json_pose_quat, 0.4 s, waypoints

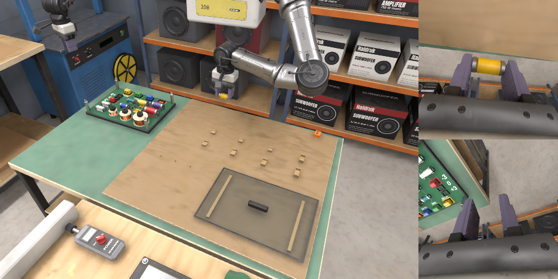R 310 -601 228, 0 1 -100, -38 -93 -1, 32. L 245 73 98, 0 0 -100, -14 -99 0, 45. Base. Camera 1237 362 744, -71 -26 -66, -33 94 0
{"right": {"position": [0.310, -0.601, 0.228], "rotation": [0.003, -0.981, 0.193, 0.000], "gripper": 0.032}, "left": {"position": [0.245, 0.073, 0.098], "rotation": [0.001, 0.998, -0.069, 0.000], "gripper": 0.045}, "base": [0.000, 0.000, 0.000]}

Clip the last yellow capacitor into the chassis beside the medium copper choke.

{"right": {"position": [0.310, -0.600, 0.229]}, "left": {"position": [0.245, 0.073, 0.141], "rotation": [-0.002, 0.998, -0.070, 0.004], "gripper": 0.035}, "base": [0.000, -0.001, -0.001]}
